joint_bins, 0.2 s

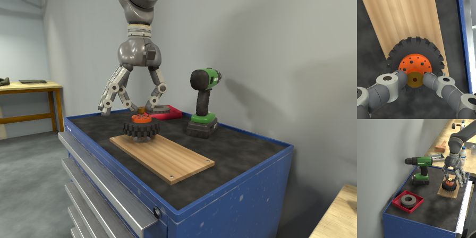R joints 25 20 -10 114 -10 54 -164, 456 -268 115, 0 0 -100, -37 93 0, 20, tips 0 -25 175, 30 95 176, 0 18 178, -30 100 175. Torso joints 861. Base. Camera -114 -358 240, 96 -3 -27, -2 -100 4

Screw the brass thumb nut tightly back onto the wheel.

128 129 128 129 129 125 129 8 128 128 128 128 128 128 128 128 128 128 128 128 128 128 128 128
